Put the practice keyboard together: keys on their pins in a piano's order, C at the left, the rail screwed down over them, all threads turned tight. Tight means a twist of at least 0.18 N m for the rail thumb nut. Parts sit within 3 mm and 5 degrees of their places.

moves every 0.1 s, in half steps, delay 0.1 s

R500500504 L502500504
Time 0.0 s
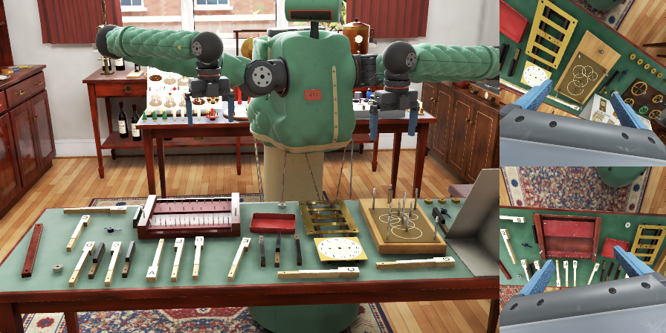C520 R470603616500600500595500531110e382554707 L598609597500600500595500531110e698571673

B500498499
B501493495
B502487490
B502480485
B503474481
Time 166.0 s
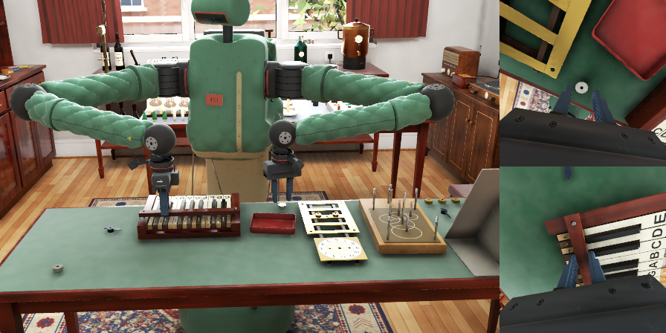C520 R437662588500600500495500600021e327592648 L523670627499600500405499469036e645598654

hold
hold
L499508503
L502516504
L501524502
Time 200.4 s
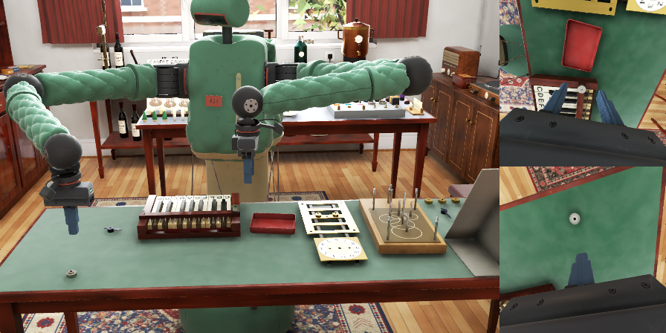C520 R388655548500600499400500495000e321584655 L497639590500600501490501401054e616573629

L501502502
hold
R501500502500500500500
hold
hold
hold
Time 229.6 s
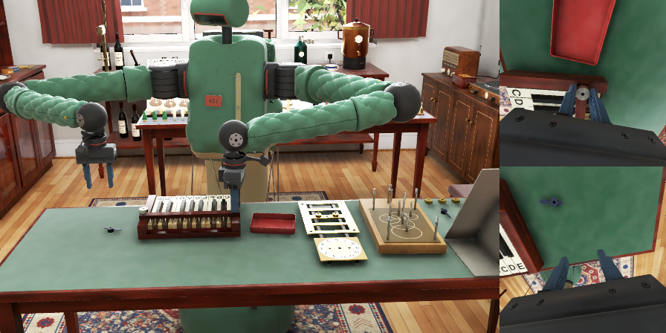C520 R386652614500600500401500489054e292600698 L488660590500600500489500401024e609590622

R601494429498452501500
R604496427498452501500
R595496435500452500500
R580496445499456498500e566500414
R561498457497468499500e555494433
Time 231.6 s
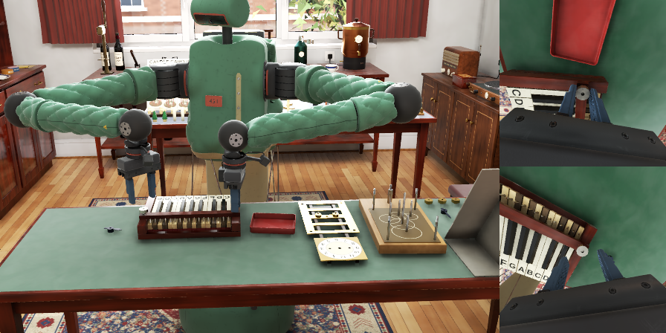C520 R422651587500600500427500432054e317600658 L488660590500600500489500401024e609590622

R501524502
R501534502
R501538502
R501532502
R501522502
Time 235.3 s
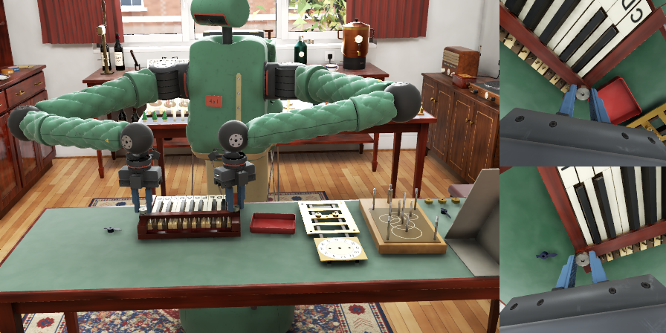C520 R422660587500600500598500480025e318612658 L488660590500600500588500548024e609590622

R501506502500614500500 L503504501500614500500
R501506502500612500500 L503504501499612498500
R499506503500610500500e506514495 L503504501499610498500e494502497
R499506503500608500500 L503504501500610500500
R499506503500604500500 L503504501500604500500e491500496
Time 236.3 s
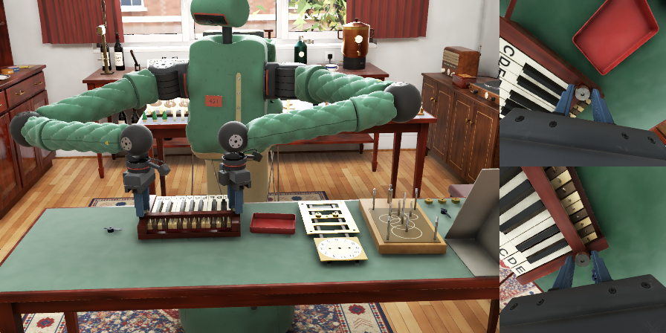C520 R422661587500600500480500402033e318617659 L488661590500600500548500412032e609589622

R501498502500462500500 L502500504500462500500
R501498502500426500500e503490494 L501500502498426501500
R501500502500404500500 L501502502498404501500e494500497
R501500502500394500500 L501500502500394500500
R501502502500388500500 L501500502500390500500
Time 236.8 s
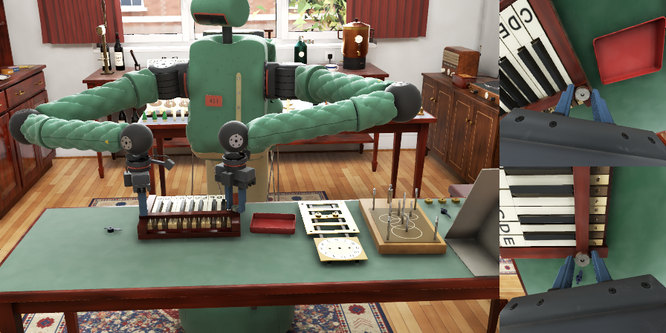C520 R422661587500600500536500407033e318615659 L488661590500600499587500451032e609589622

R501500502500388500500e503490494 L501502502500390500500e494502497
R501500502500386500500 L501502502501388502500
R501500502500388500500 L501500502501388502500
R502502504500388500500e503492494 L501500502500388500500e495502494
R501500502500390500500 L501500502500390500500
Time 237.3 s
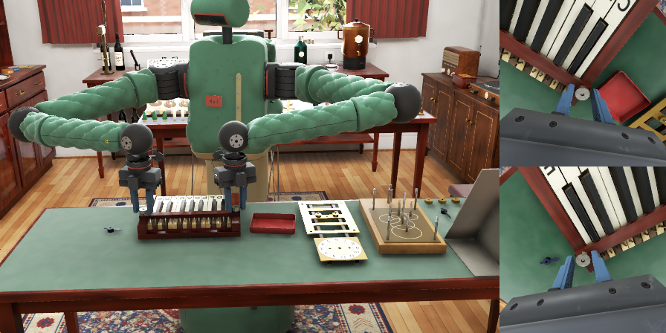C520 R422661587500600500599500484033e318613658 L488661590500600500586500550032e609590622

R501500502500390500500 L501500502500390500500
R501500502500390500500e505492493 L501502502500390500500e494502497
R501500502500386500500 L501502502500388500500
R501500502500388500500 L501500502500388500500
R501502502500390500500e505494493 L501500502500390500500e495502496
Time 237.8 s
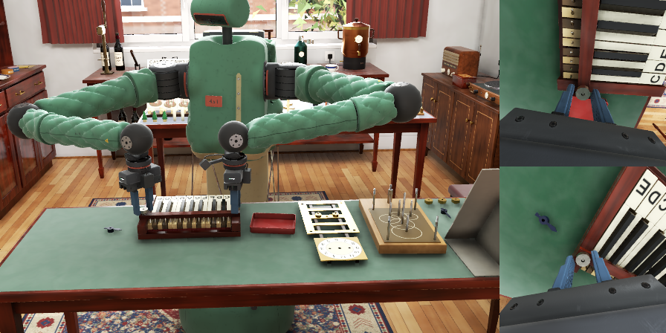C520 R422660587500600500563500577033e318610658 L488661590500600500501500600032e609590622

R501500502500388500500 L501500502500390500500
R501500502498388501500 L501500502500388500500
R501500502500386500500e506492495 L501502502500386500500e493502499
R501500502500386500500 L501502502500386500500
R501500502500388500500 L501500502500390500500
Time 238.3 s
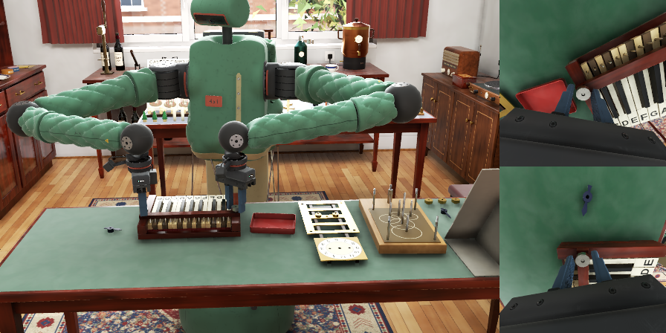C520 R422660587500600500466500594033e318608658 L488660590500600500415500552032e609590622

R499502503500388500500e506496495 L502502504500388500500e492502497
R501500502500388500500 L501500502500386500500
R501500502500388500500 L499500503500390500500
R501500502500388500500e505494493 L501502502500390500500e493504495
R501500502500388500500 L501500502500388500500
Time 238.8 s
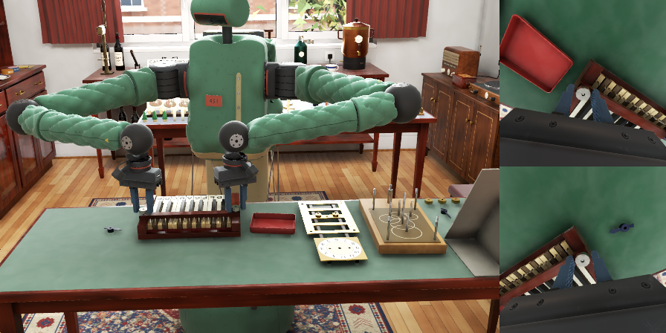C520 R422661587500600500401500517033e318606658 L488661590499600500412500453032e609590622

R501500502500392500500 L501498502500392500500
R501500502500396500500e506496495 L501502502500398500500e492502497
R501500502499408498500 L501500502500410500500
R501500502499444498500 L501500502500444500500
hold
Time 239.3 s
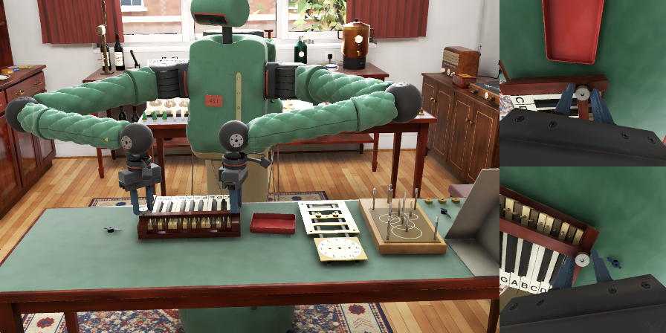C520 R422660587500600500426500433033e317604658 L488660590500600500483500402032e609590622

hold
R501500502500500500468 L501500502500500500468
hold
hold
hold
hold
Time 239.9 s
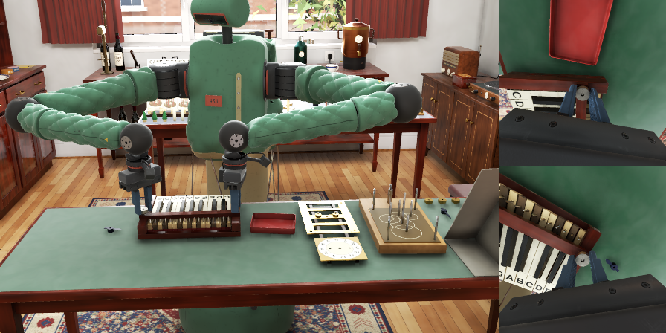C520 R422660587500600500428500430025e317605658 L488660590500600500486500401024e609590622

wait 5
L499502503
hold
hold
L499502503
hold
R501502502498508501500 L499502503500506500500
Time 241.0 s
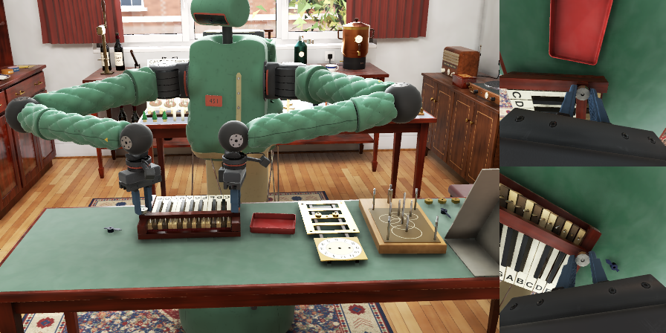C520 R422660587500600500428500430025e317605658 L488660590500600500486500401023e609590622

R501502502498538501500 L499502503500538500500
R501502502500572500500e509500491 L499502503500574500500
R501502502500598500500 L499502503500598500500e494498497
R501502502500610500500 L499502503500610500500
R500502500500610500500 L499502503500610500500
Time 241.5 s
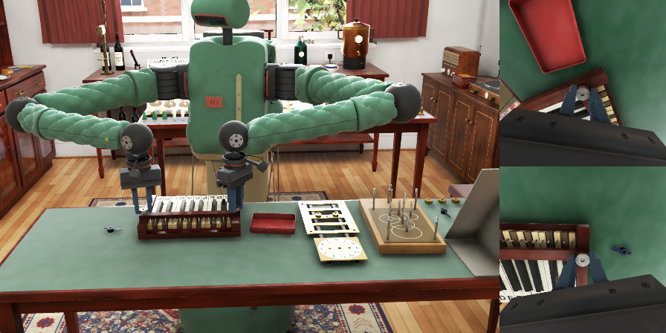C520 R422660587500600500402500481025e317605658 L488660590500600500435500424023e609590622

R500502500500610500500e508504494 L499502503500610500500e493502495
R500502500500610500500 L499502503500610500500
R498502501500610500500 L499502503500612500500
R498502501500610500500e506508495 L500502504500612500500e494502497
R498502501500612500500 L500502504498614501500
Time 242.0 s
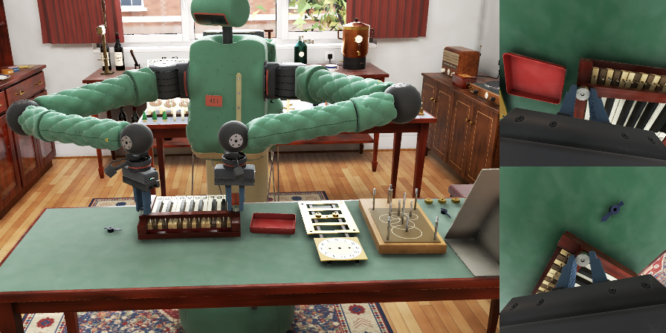C520 R422660587500600500433500574025e317607658 L488660590500600500401500517023e609590622

R499502503500614500500 L500502504500614500500
R499502503501614502500 L502502504500614500500e496500497
R499502503501612502500e509504491 L502502504500614500500
R499502503500612500500 L502502504499612498500
R499502503500612500500 L501502502500612500500
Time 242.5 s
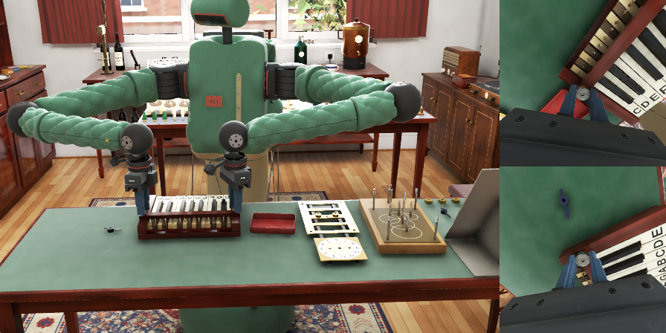C520 R422660587500600500531500595025e318608658 L488660590500600500466500594023e609589622

R499502503500612500500 L501502502500612500500e494500497
R499502503500612500500e508508494 L501502502500612500500
R499502503500612500500 L501502502500612500500
R499502503500610500500 L501502502498610501500
R499502503500612500500e508508494 L501502502498612501500
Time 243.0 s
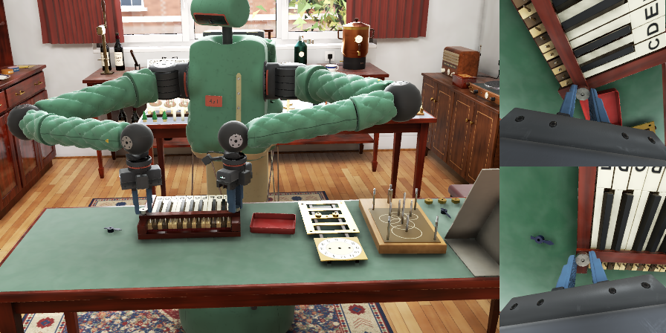C520 R422660587500600500598500522025e318611658 L488660590500600500563500577023e609589622

R499502503500614500500 L501502502500612500500
R499502503500614500500 L501502502500614500500e494504497
R499502503500610500500e508510494 L501502502498610501500
R501502502500610500500 L501502502498610501500
R501502502500612500500 L501502502500612500500
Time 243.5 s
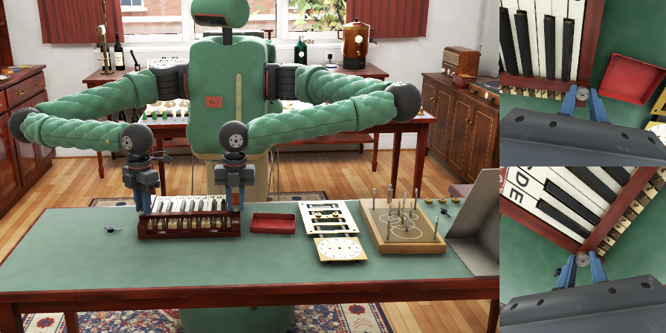C520 R422660587500600500568500426025e318613658 L488661590500600500599500484023e609589622

R501502502500610500500e505514497 L501502502500610500500e492504497
R499502503500604500500 L499502503500604500500
R501502502500592500510 L499502503500592500510
R501502502500554500508 L499502503500554500509
L499502503500520500500
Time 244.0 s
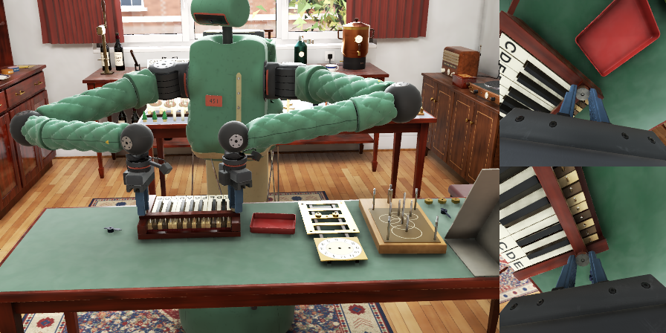C520 R422660587500600500483500401025e319616659 L488661590500600500548500412023e609590622

hold
R501500502500494500500 L501502502498494501500
R501500502500462500500e503492494 L501500502498462501500e494496497
R501500502498426501500 L501500502500426500500
R501498502500404500500 L501500502500404500500
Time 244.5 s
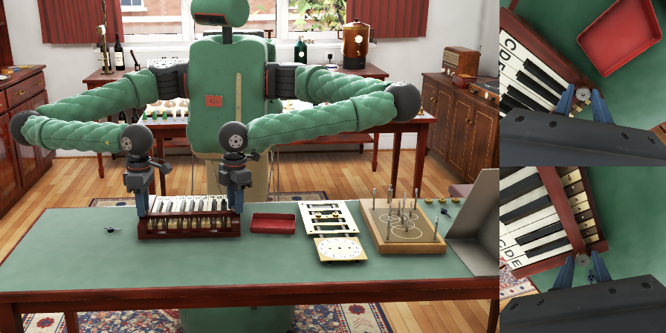C520 R422661587500600500499500400033e319616659 L488661590500600500561500420032e609589622

R501500502500394500500e503492494 L501502502500392500500e495504494
R501502502500388500500 L501502502500388500500
R499500503500386500500 L501500502500386500500
R501500502500390500500e503490494 L501502502500388500500e495502496
R501500502500390500500 L501500502500388500500
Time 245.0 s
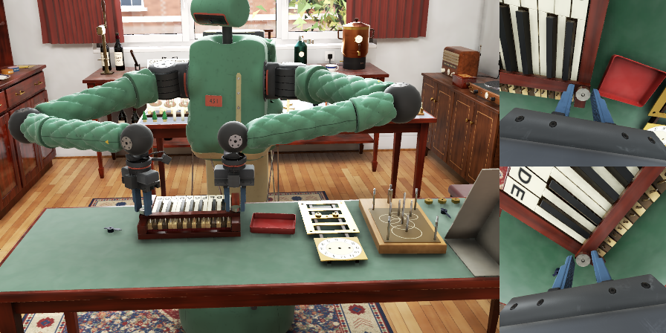C520 R422661587500600500584500446033e318614659 L488661590500600500600500509032e609590622

R501500502500390500500 L501500502500390500500
R501502502500390500500e505494493 L501502502499390503500e496504497
R501500502500388500500 L501502502498388501500
R501500502500390500500 L501500502500390500500
R501500502500390500500e505492493 L501500502500390500500e493502495
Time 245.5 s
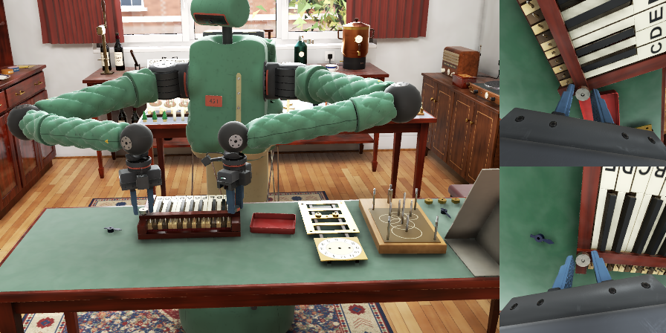C520 R422661587500600500589500545033e318611658 L488661590500600500543500590032e609590622

R501500502498388501500 L501500502500388500500
R501500502498388501500 L501500502500388500500
R501502502500390500500e507494492 L502502504500390500500e496502497
R501500502500390500500 L501500502498390501500
R501500502500388500500 L501500502498388501500
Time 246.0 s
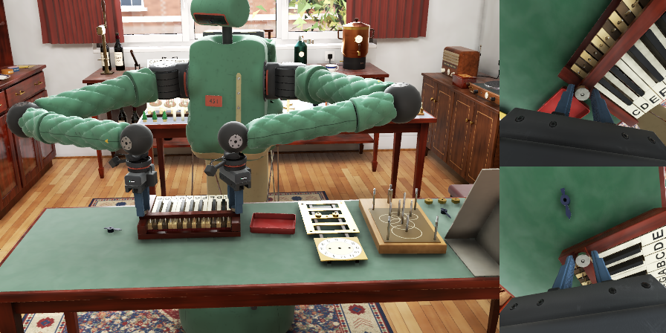C520 R422661587500600500508500600033e318609658 L488661590500600500445500583032e609590622

R501500502500386500500e507494492 L501502502500386500500e493504495
R501500502498386501500 L501502502500386500500
R499500503498388501500 L501500502500388500500e496500497
R500502504500388500500e509494491 L501502502501386502500
R501500502500390500500 L501500502500390500500
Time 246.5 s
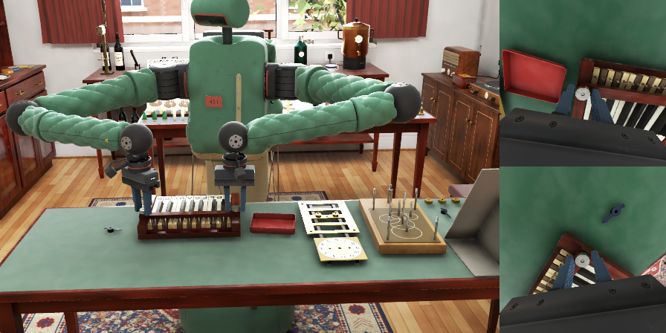C520 R422661587500600500418500557033e317607658 L488661590500600500400500493032e609590622

R502498499498388501500 L501498502500388500500
R501504502500388500500e509496491 L502504504500388500500
R501500502500390500500 L501502502500390500500
R501500502500396500500 L501500502500396500500
R502502504500410500500 L501500502500410500500e494500497
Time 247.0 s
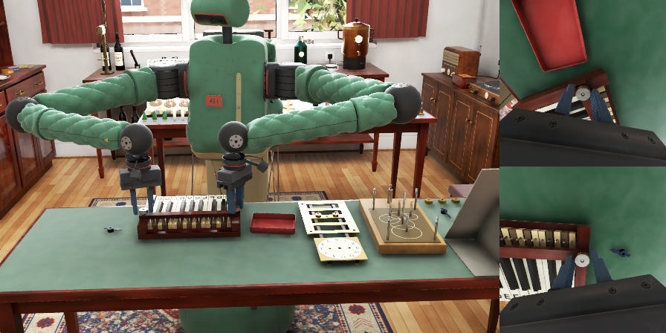C520 R422661587500600500409500459033e317605658 L488661590500600500454500411032e609590622

R501500502500444500500e507494492 L500500500500444500500
hold
L501500502500498500500
R502502504500500500468 L502502504500500500468
R501500502
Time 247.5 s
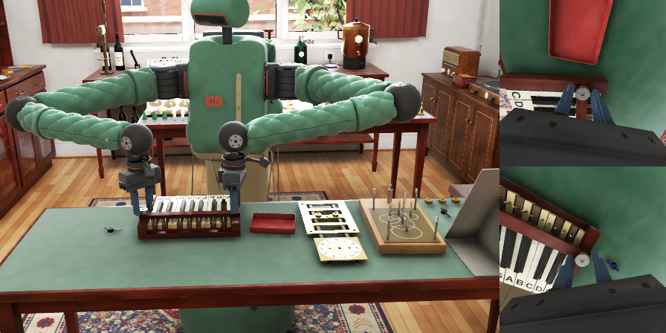C520 R422661587500600500427500431033e317604658 L488661590500600500486500401032e609590622

hold
hold
hold
hold
R501502502498538501500 L501502502500538500500
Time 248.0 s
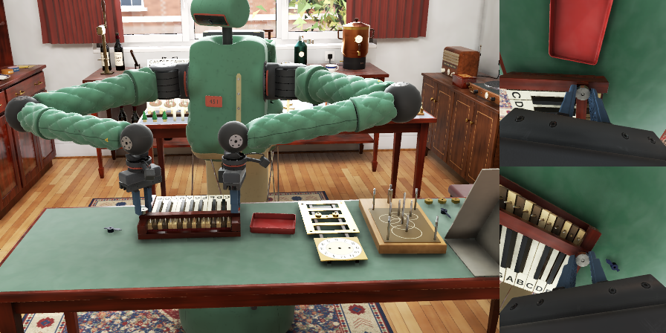C520 R422661587500600500428500431023e317604658 L488661590500600500486500401024e609590622

R501502502498578501500 L501502502500578500500
R501502502500600500500 L501502502500600500500
R501502502500604500500e506506495 L501502502500604500500e494502497
R501502502500610500500 L501502502500610500500
R501502502500612500500 L501502502500612500500
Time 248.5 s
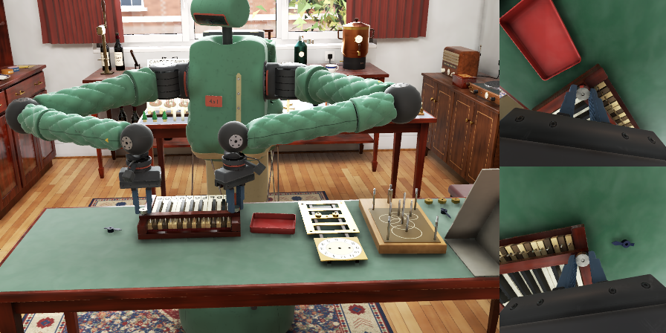C520 R422661587500600500400500502023e317605658 L488661590500600500420500439023e609590622

R501502502500610500500e506508495 L501502502500610500500e494500497
R501502502500614500500 L501502502498614501500
R499502503500610500500 L501502502498610501500
R499502503500612500500e508508494 L501502502500612500500e494502497
R499502503500612500500 L501502502500612500500
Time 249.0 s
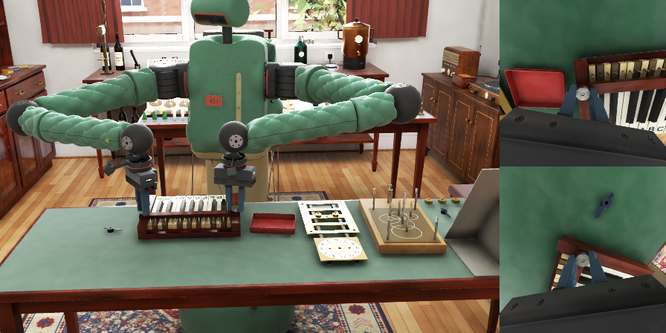C520 R422661587500600500451500587023e318607658 L488661590500600500407500538023e609590622

R499502503500610500500 L501502502500612500500
R499502503500612500500e506510495 L501502502500612500500e493500495
R499502503500614500500 L501502502500614500500
R499502503500614500500 L501502502500612500500
R499502503500612500500e506508495 L501502502500612500500e494502497
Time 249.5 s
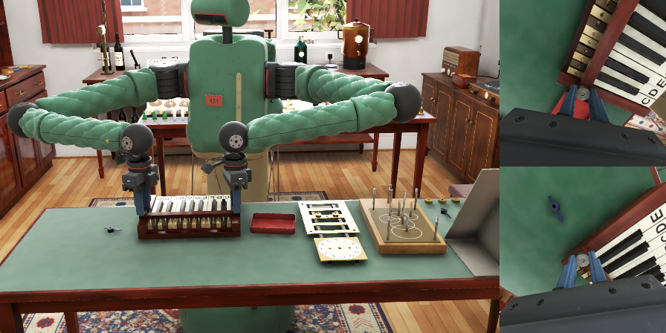C520 R422661587500600500551500586023e318609658 L488661590500600500486500599023e609590622

R499502503500610500500 L499502503500610500500
R499502503500610500500 L499502503500612500500
R499502503500612500500e506510495 L499502503498612501500e495502496
R499502503500612500500 L499502503498612501500
R501502502500612500500 L499502503500612500500
